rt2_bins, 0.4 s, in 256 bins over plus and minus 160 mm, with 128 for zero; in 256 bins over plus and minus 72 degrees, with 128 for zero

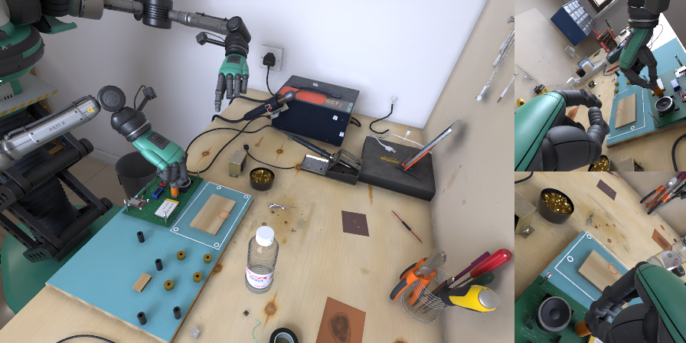R 560 21 70, 1 -1 -100, 99 14 1, 0, tips 14 45 123, 23 49 125, 6 50 124, -10 42 56, -22 42 51. L 576 248 169, 14 -33 -93, -34 87 -36, 0, tips 32 -78 95, 29 -110 121, 6 -41 64, -10 -37 59, -22 -37 54. Base. Camera 926 -399 558, -27 72 -64, 91 41 7

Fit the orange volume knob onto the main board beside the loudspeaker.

0 128 128 136 128 128 128 255 128 128 128 128 128 128 128 128 128 128 128 128 128 128 128 128 128 128 128 128 128 255 128 128 128 128 128 128 128 128 128 128 128 128 128 128 128 128 128 128
